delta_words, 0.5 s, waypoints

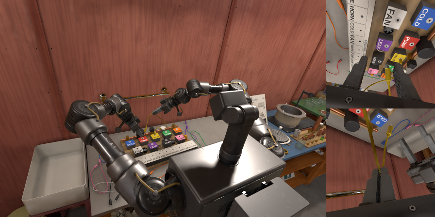R -9 599 951, -73 67 13, -18 -1 -98, 3. L -95 699 873, 40 88 26, -50 -3 87, 46. Camera 922, 4 51 86, 100 -7 0

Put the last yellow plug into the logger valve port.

R right 11 down 28 near 58 tipaway 1 ccw 11 tipleft 4 close 3 L left 2 up 2 near 3 cw 2
